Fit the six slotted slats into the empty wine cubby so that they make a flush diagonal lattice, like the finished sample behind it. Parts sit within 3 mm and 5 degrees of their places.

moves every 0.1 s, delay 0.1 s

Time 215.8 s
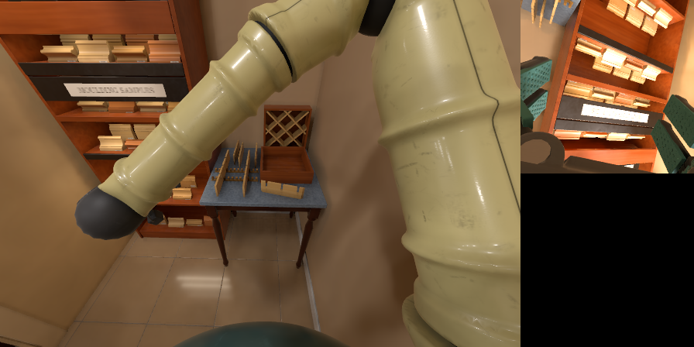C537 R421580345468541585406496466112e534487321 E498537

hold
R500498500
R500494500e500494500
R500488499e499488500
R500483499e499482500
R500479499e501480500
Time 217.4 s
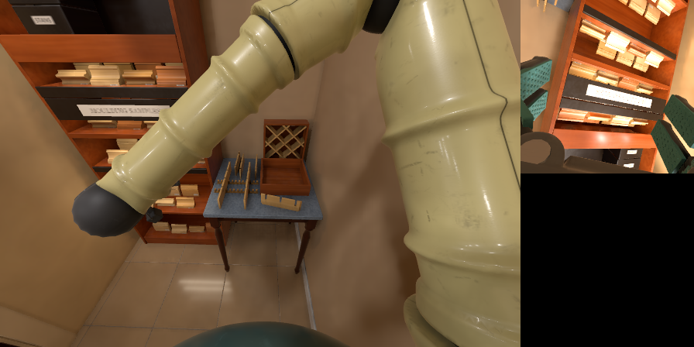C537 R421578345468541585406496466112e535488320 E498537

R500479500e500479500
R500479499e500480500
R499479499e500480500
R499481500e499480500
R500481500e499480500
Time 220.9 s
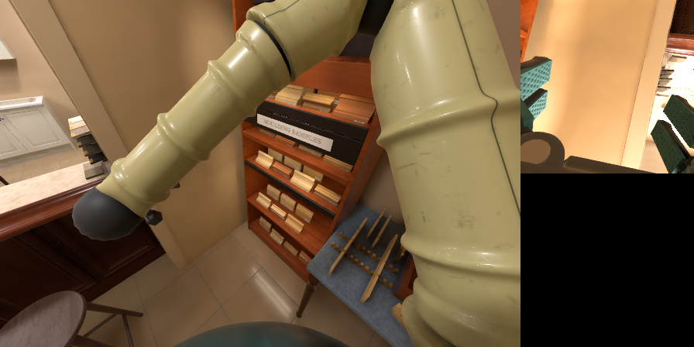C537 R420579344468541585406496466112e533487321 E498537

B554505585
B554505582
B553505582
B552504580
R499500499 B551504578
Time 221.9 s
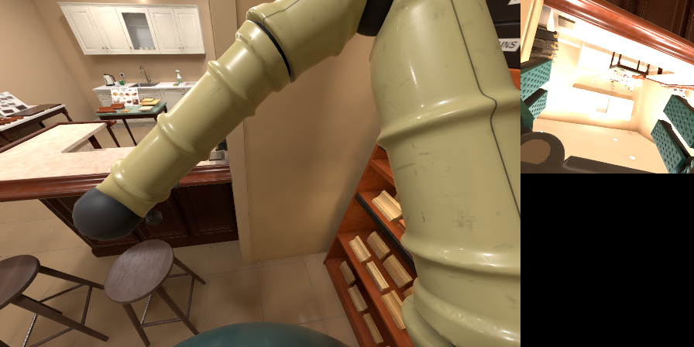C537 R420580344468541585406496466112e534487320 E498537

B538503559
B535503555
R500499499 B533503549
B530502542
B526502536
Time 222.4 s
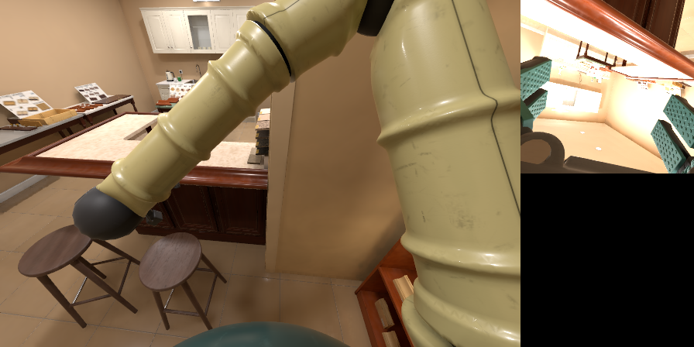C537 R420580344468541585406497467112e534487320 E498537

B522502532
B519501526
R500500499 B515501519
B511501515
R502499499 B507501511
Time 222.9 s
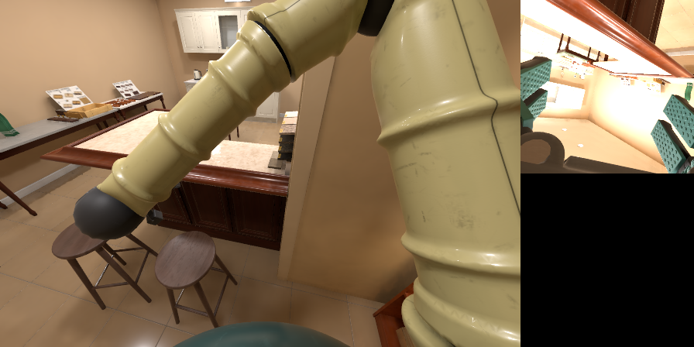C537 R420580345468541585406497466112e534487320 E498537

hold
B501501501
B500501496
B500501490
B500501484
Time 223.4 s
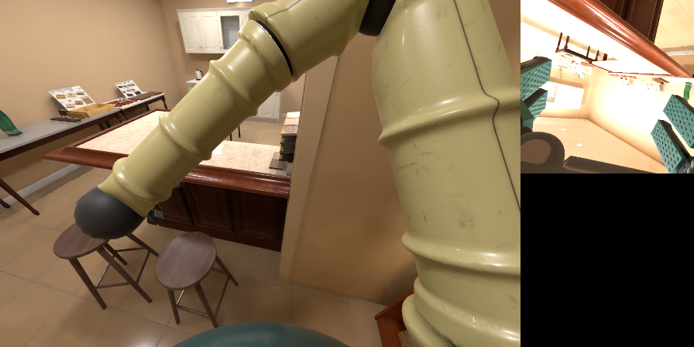C537 R421580345468541585406497466112e534487321 E498537

B499501477
R501500500 B499501470
B500501465
R501500500 B500501460
B500501454
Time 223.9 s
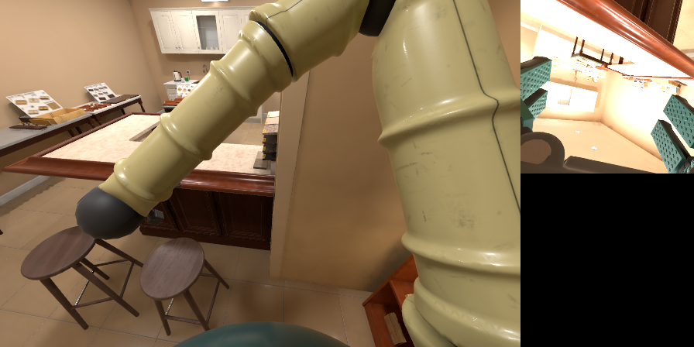C537 R421580345468541585406496466112e535487321 E498537

B501501449
R501499499 B501501444
B501501439
B501501435
R500500500 B500501431
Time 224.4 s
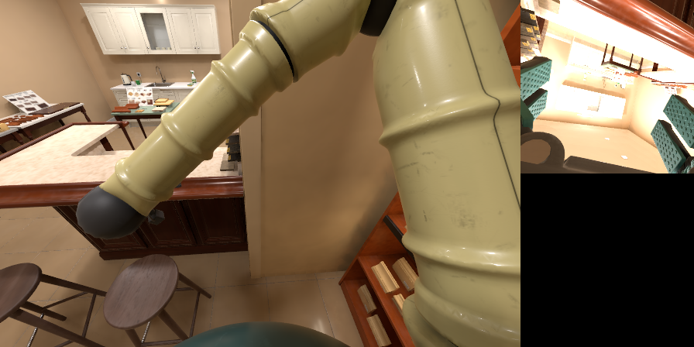C537 R421580345468541585406496466112e532487322 E498537

B500501428
B501501426
B501501422
B501501419
R501500500 B501501418
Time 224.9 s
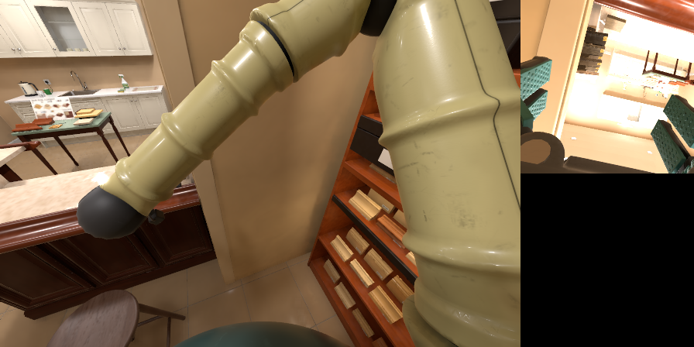C537 R421580345468541585406496466112e532487322 E498537

B501501416
B501501415
B501501415
B501502415
B501502415
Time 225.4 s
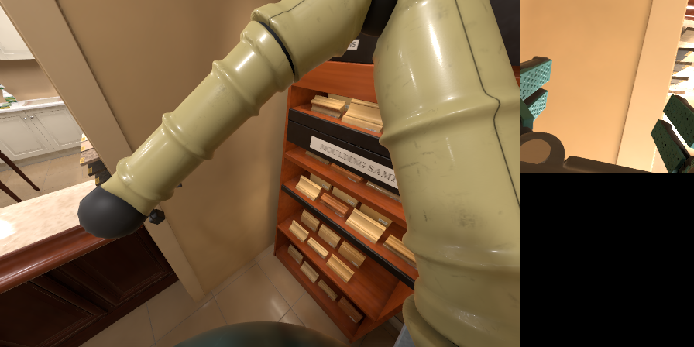C537 R421580345468541585406496466112e532487322 E498537

B501502415
B501502416
B501502418
B502502420
B502502422
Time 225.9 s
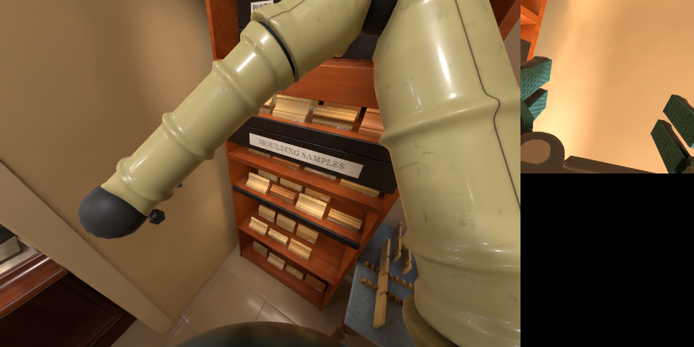C537 R421580345468541585406496466112e535487321 E498537

B501502424
B501502427
B502502432
R499500499 B502502435
B502503438
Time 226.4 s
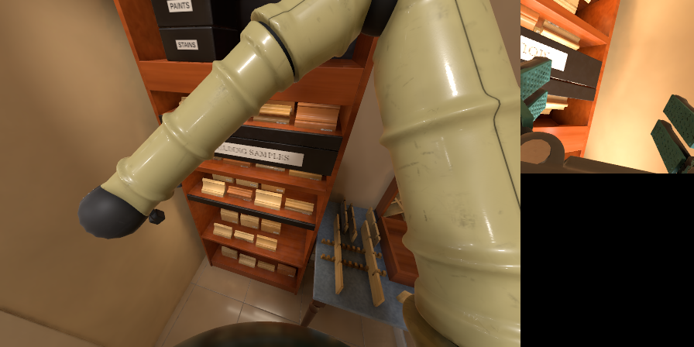C537 R421580345468541585406496466112e535487321 E498537

R499500500 B502503443
B502503447
B502503452
R499500499 B502503457
B502503463
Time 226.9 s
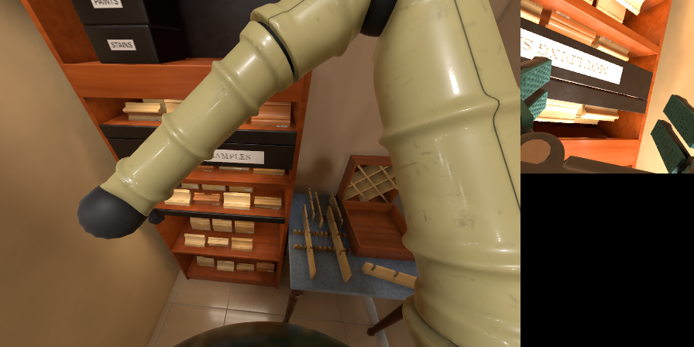C537 R421580345468541585406496466112e533487322 E498537

B502503469
B501503474
R499500500 B501503479
B501503486
R498500499 B501503492
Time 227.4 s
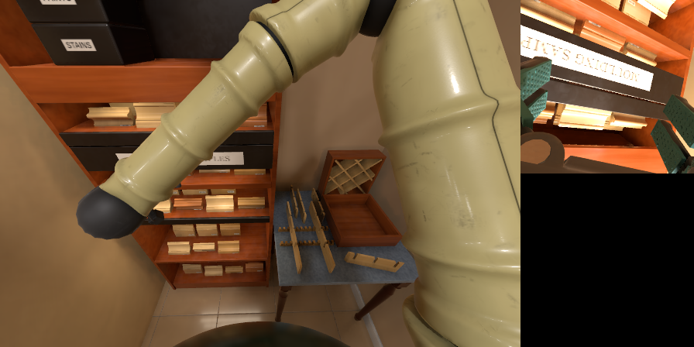C537 R421580345468541585406496466112e534487321 E498537

hold
hold
hold
hold
B500500500 E494502
E474511
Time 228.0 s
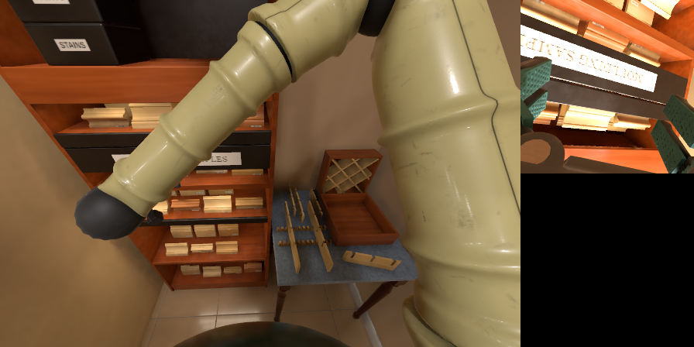C537 R420580345468541585406496466112e534487321 E498537

E445523
E422532
E419533
E439525
hold
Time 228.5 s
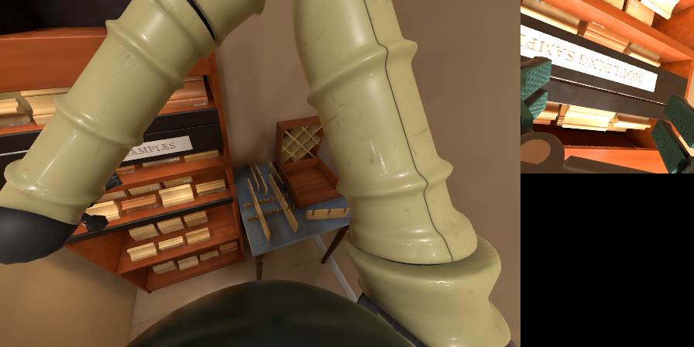C545 R385576313441541569423496436112e500484330 E478545

hold
hold
hold
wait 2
R501497500499499499495
R502496499498498498481
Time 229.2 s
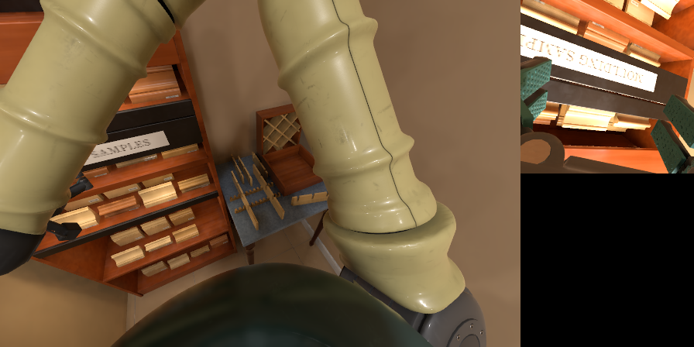C547 R381576308437541566426497432112e496483330 E475546

R507499500494495494500
R512505501490492489482
R518513503487488485500
R522519505486485483489
R523522506487484483500
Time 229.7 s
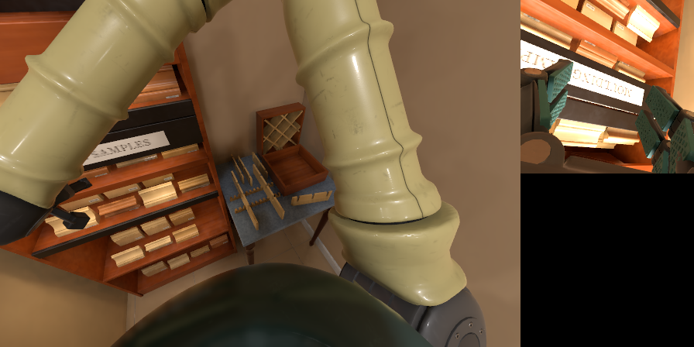C547 R387579308438562549436498423078e512487343 E475546

R524524506489484483492
R524524506490485484500
R523524508491485485493
R523524510493485485500
R524525511494485484493
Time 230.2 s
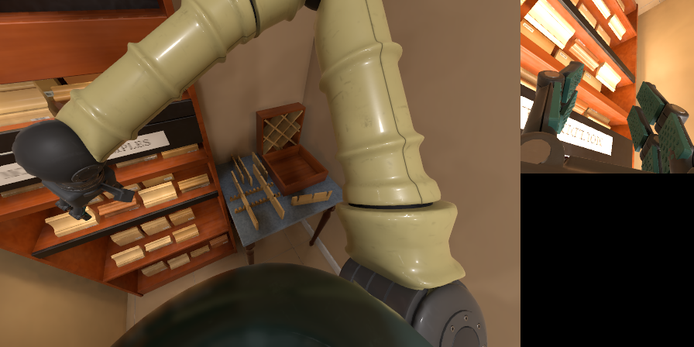C547 R400592312451585519460497408058e526498357 E475546

R526526511495484484500
R527527512496483484493
R529529515498482483500
R531532517499480483492
R532533518500479483500
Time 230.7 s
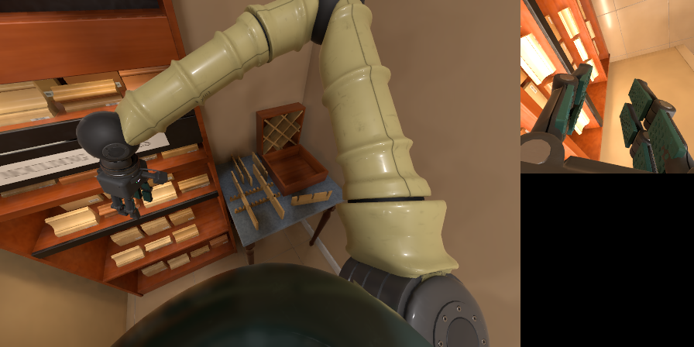C547 R413605318472596502487498401044e532510365 E475546

R533533520501479483492e501526514
R533533521503478483500
R533534523504477484494
R532533524505477485500
R531533525507477486500
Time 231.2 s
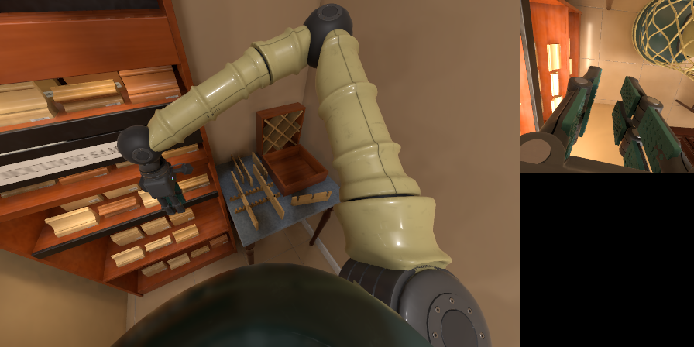C547 R433625330505600499531498405022e534524373 E475546

R531533525508477487500
R530533526508477488500
R529532528509476490500
R528531529509476491500
R527531529510476492500e501507503
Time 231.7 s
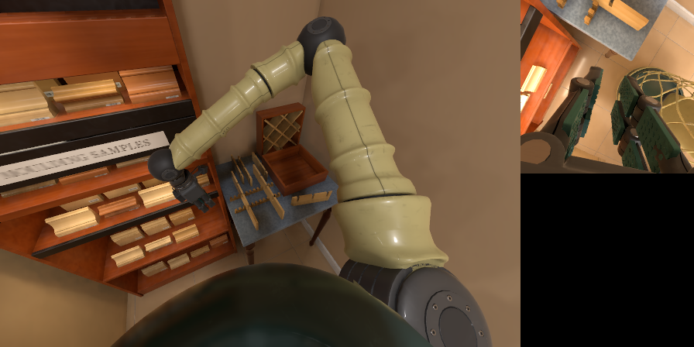C547 R448641342521596516565499424022e533527374 E475546

R526531530511475493500
R524530530511475494500
R523529530510475495500
R521529531510475497500
R520529531510474498500
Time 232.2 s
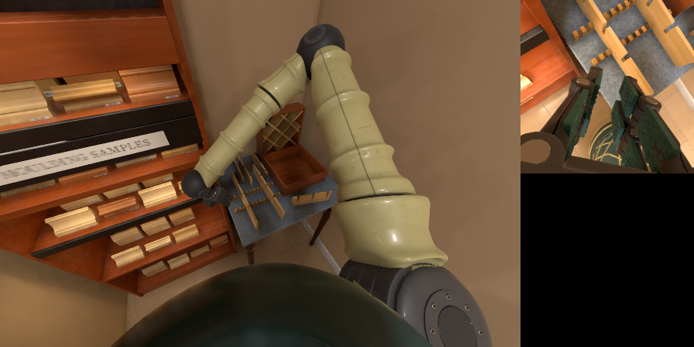C547 R462657358519589542592499461022e534530376 E475546

R519529531510474499500e515513505
R516528531510475500500e520516507
R514528532510475501500e524517507
R512527531509475501500e526517506
R510525528508477502500e527517505
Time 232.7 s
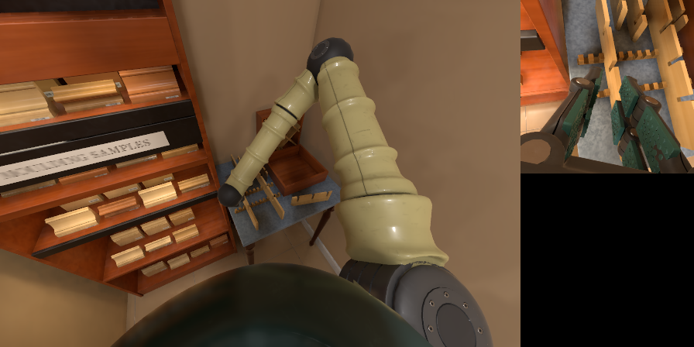C547 R471673375496580560600500507022e544538379 E475546

R507522525507479503500e526516504
R504519519505484502500e520516503
R503515513503489501500
R501508507502493501500
R500504503
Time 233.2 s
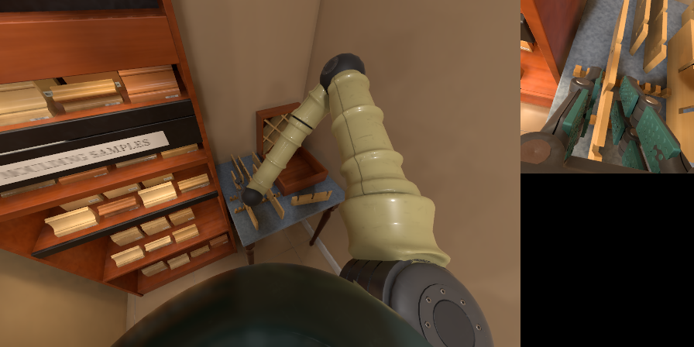C547 R475684387474573563592500539022e555546381 E475546

hold
hold
hold
R501502500
R502504500
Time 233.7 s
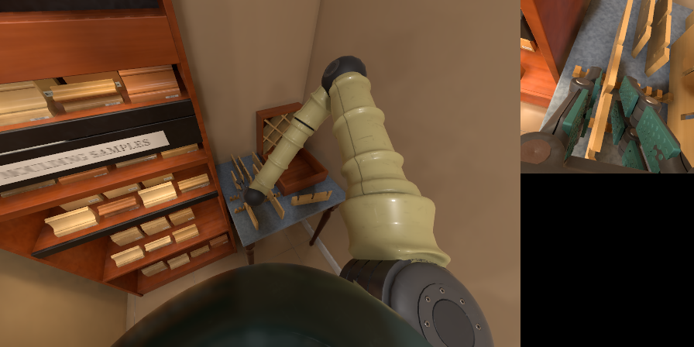C547 R475686388471572563591500541022e556547381 E475546

R504507500
R505510501
R504518501501500500500
R502525500
R500526499
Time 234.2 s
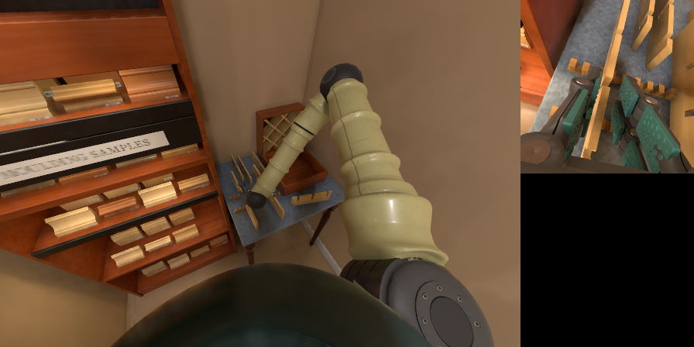C547 R477693388472572563591500541022e556551382 E475546

R499520500e498519504
R500512499
R501506499
R500502500
hold
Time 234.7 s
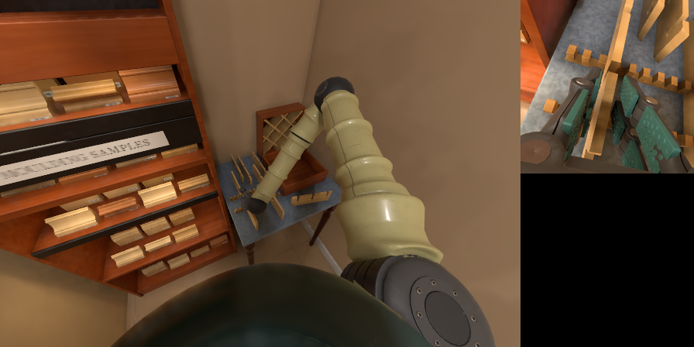C547 R477701388471572564591500541022e554560384 E475546

hold
R500500499500500500478
hold
hold
hold
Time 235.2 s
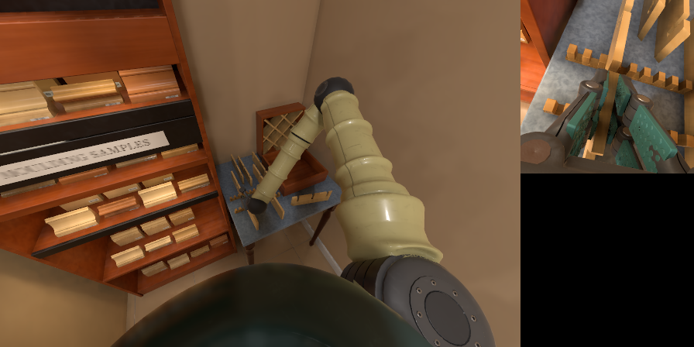C547 R477701388471572564591500541010e554561384 E475546

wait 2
R499497500
R499493500
R499483500
R501471500
R505458502500502500500e514464491
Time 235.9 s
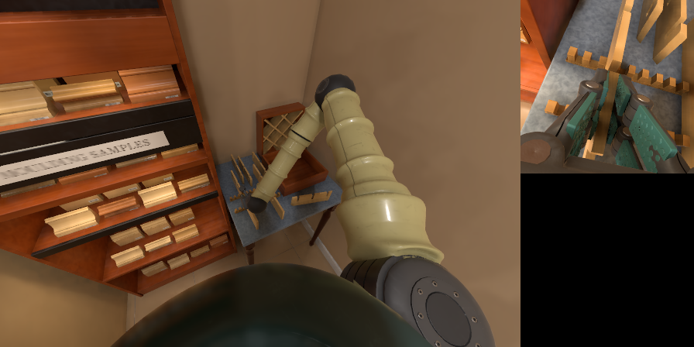C547 R477696388471572563591500541010e556554382 E475546

R511452506500505500500e520459488
R524460516500510500500e527465487
R537472527500514500500e532475487
R543483535500515500500e534484488
R543490539501514500500e532490490
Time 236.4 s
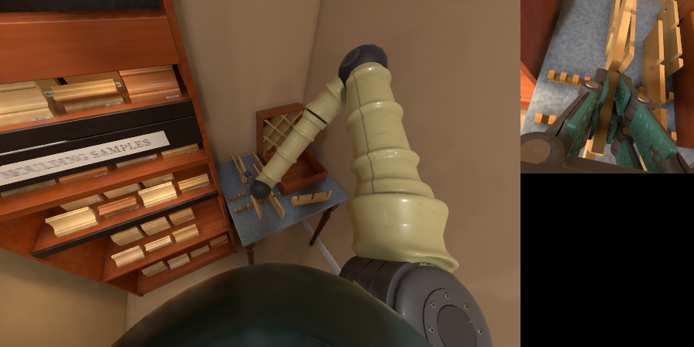C547 R490677397482572566597500526010e571537376 E475546

R542494540501513500500e529494490
R541495540500512499500e527494490
R541496540500511499500
R541496541501511500500
R541497541501511500500e519499493
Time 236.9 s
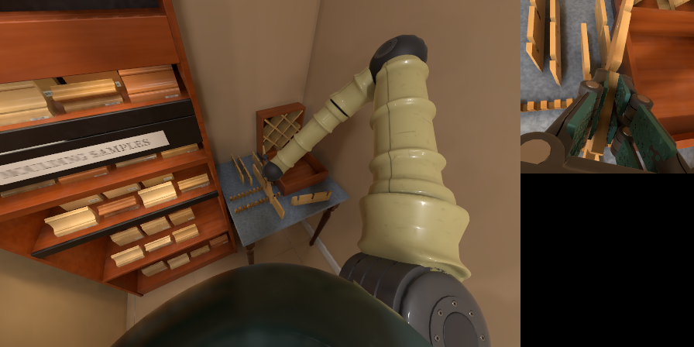C547 R511674416496573568600500506010e583534371 E475546

R540497541500510500500e517500494
R540498540500511500500e513500495
R540498538501511499500e509502497
R538499534501511499500e507503498
R535499529501512500500e504505500
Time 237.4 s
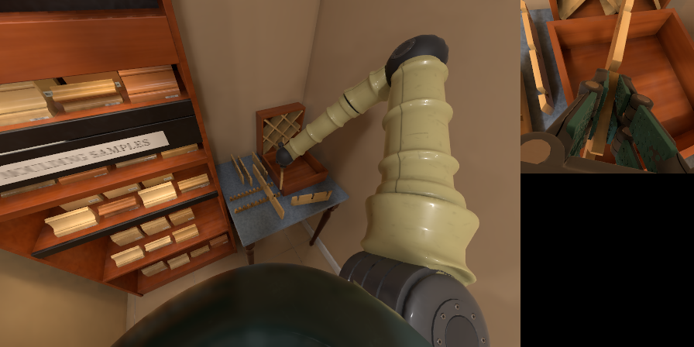C547 R535674440512573567599500483010e592534368 E475546

R530501522502511500500
R524502516502510499500
R516504509501508499500
R509505503501505499500
R504504500501502500500
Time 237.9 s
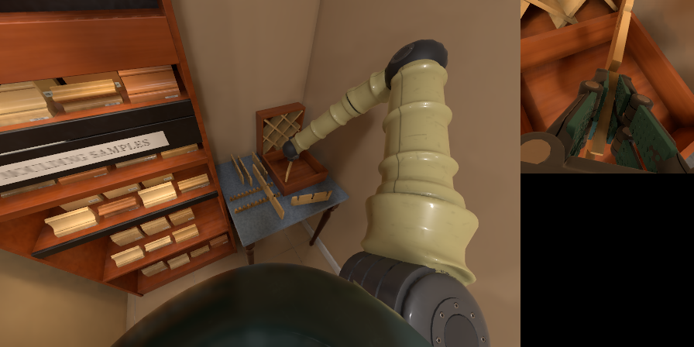C547 R549676449524572565594500466010e592537369 E475546

R501502500500501500500
hold
hold
hold
hold
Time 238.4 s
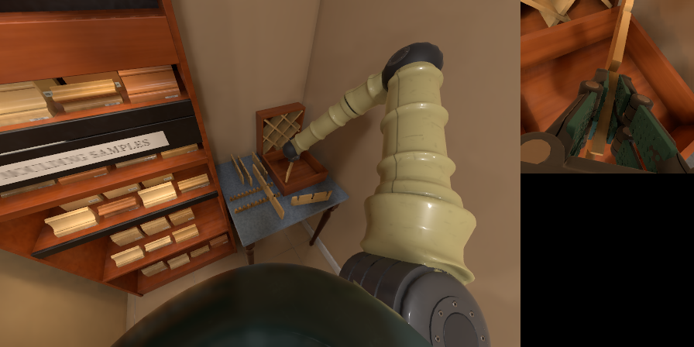C547 R550677450525572565593499464010e591538369 E475546

R499498499501500500500
hold
R500500498
R500501497
R501503497501500499500
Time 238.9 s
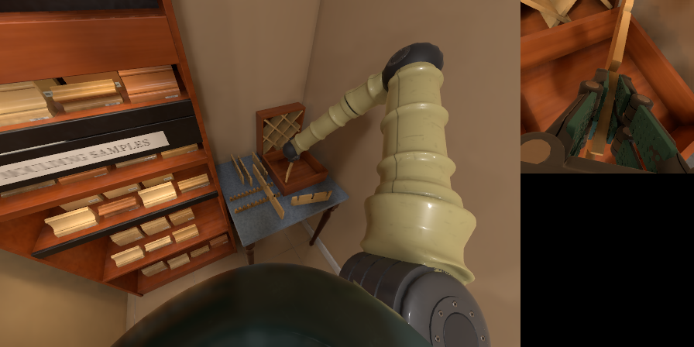C547 R550677449525572565593500464010e592538369 E475546

R501506497
R500508498501500500500
R500507499
R500506499
R499505499
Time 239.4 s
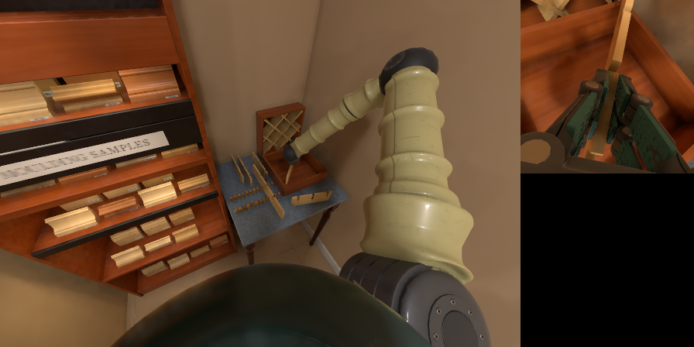C547 R551681449525571566593500464010e591540370 E475546

R499503499
R499501499
hold
hold
hold
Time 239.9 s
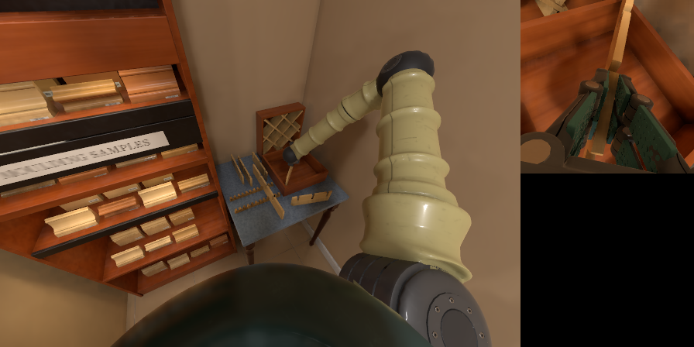C547 R550683448525571566593500464010e591542371 E475546

hold
hold
R499498499
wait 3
R500500499e502503500
R500503500e502506501
R500511500
R500519500
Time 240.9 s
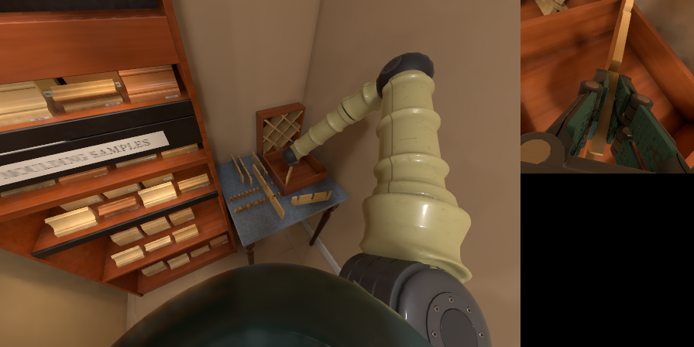C547 R550685449525571566593500464010e591544372 E475546

R500523499
R499523499
R499521499
R500519499
R500515499e497514504
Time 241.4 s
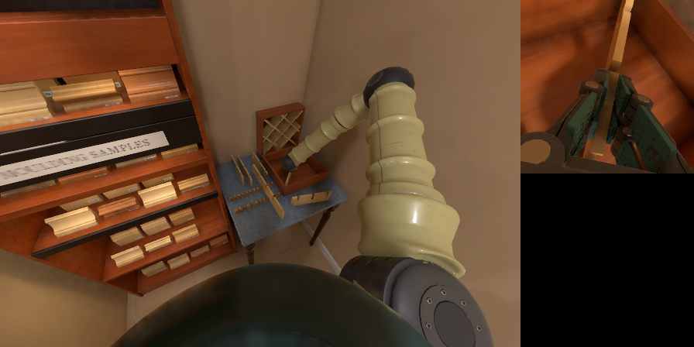C547 R550698449525571566593500464010e587553375 E475546

R499510499e500510502
R500505499
R499501499
R499499499501500499500
hold
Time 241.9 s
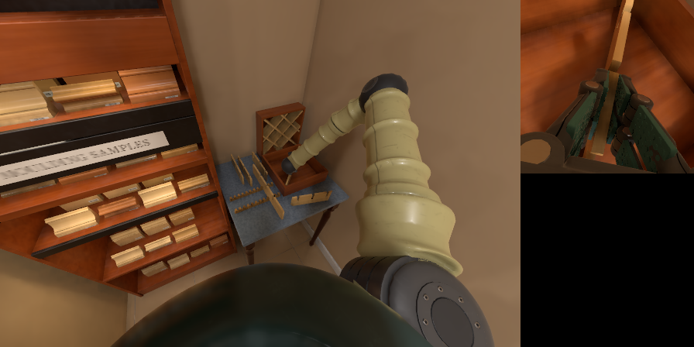C547 R550701449525571566593500464010e586556376 E475546

hold
hold
R500500500500500500515
R500500500500500500512
hold
hold
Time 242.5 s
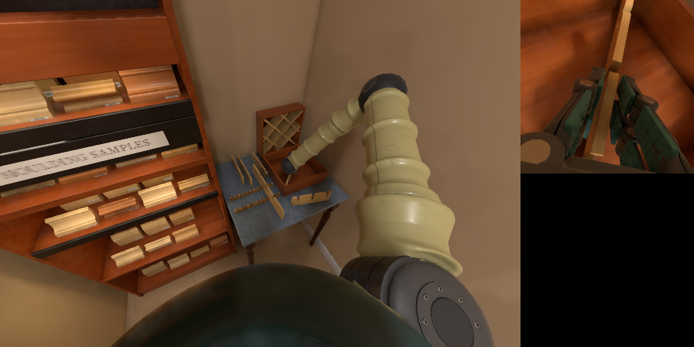C547 R551701449526571565593499464023e586556376 E475546

R499498499
R499496499
R500488499
R500476500
R491470498501498500500
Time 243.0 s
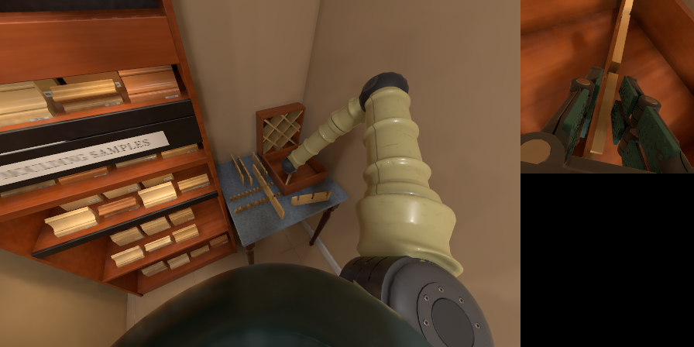C547 R551699448526571565593499464022e587554375 E475546

R475472494501495500500e498480496
R459479492500491499500e487487501
R447489492499487499500e478492505
R442497493498485500504e473495507
R442500492497483501500e475496506
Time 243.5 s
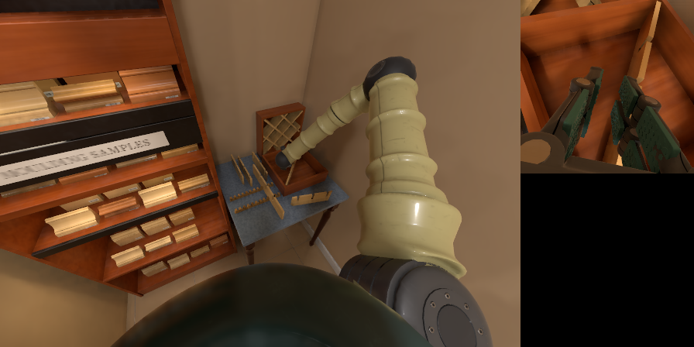C547 R535687446517571568597499477022e583545375 E475546

R442500493496481501500e474494505
R441500495494479501497e471494505
R440500497493479500500e467490504
R441499498492479499500e459488503
R444498499492480499500
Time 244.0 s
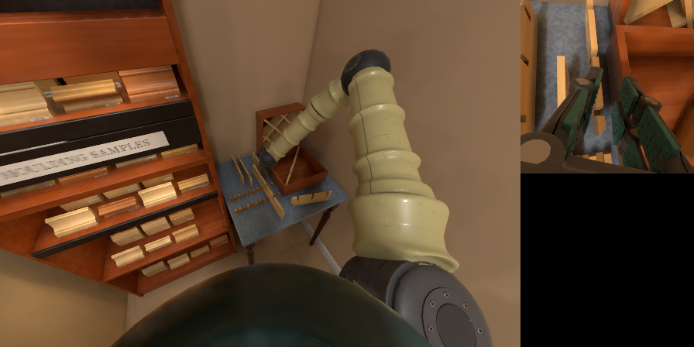C547 R500687444491578562599499516023e561541378 E475546

R449497499493483499500
R459499499494487498500
R470501500496491498500
R481503500498495499500
R492504499499498500500
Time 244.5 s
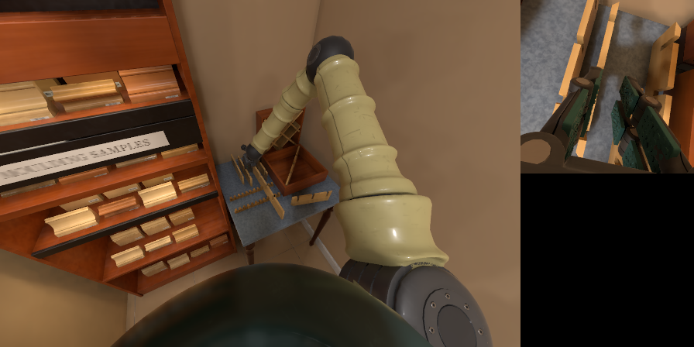C547 R478687444479584549592499540023e539536378 E475546

hold
R500500500
hold
hold
hold
